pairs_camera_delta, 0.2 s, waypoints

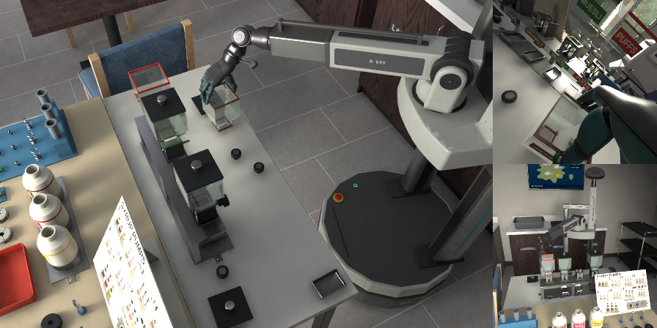R -92 -242 1631, 1 60 80, -86 41 -30, 93, tips 15 -5 123, 21 105 118, 4 104 122, -13 106 119, -29 100 99. Base. Camera 1322, -1 -60 -80

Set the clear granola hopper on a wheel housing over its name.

position x=-1 y=-10 z=-25 rotation rx=+0.3 ry=-0.1 rz=+0.3 grip=-14 thumb thumb_x=+1 thumb_y=+47 thumb_z=-4 index index_x=-1 index_y=-29 index_z=+5 middle middle_x=+0 middle_y=-13 middle_z=+3 ring ring_x=+0 ring_y=-8 ring_z=+2 little little_x=+1 little_y=-3 little_z=+2 | base forward=+0 left=+0 turn_left=+0.0
